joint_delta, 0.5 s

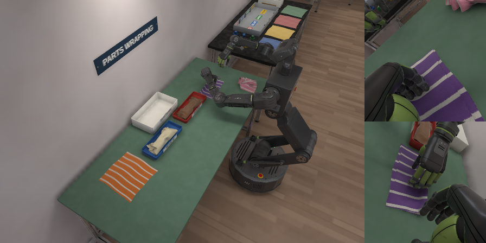R joints 74 47 -58 84 99 -80 -39, 533 -208 118, 0 0 -100, 31 95 0, 38, tips 15 20 124, 21 74 126, 4 73 125, -13 73 121, -28 75 109. L joints 71 13 -66 64 91 -73 -47, 546 -22 23, 0 1 -100, 0 100 1, 52, tips 15 -13 124, 21 -80 125, 4 -80 125, -13 -80 121, -28 -83 109. Torso joints 342. Base. Camera -159 1555 1407, 37 -58 -73, -85 -53 -1

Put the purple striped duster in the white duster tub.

R499500500500499501500499t500500500i500500500m500500500r500500500l500500500 L498500500500499501499499t500500500i500500500m500500500r500500500l500500500 B500500500
